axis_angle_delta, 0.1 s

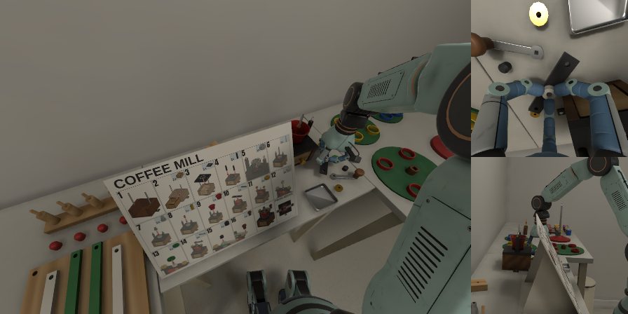R 440 -118 40, -1 0 -100, 38 93 0, 16, tips 0 -17 132, 14 8 132, -13 7 133. Camera 52 209 557, 61 0 -79, -1 -100 0

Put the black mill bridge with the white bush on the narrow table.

position: -0.1 -0.1 -2.2; rotation: 0.16 -0.37 0.92 0.4; gripper: 0.1; thumb: 0.0 0.4 -0.2; index: -0.8 -0.4 -0.5; middle: 0.8 -0.3 -0.4
